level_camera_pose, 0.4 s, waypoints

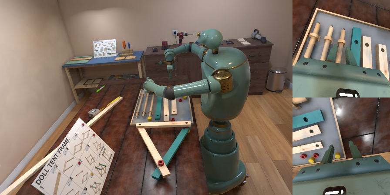R 139 703 1637, 0 100 0, 11 0 99, 48. L -37 769 1481, 8 70 71, 99 0 -11, 27. Base. Camera 825, -6 48 88, 99 12 0
R535676659500600500511500599048 L491692620508570571599500489027 B500500500

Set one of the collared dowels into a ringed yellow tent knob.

L491700620
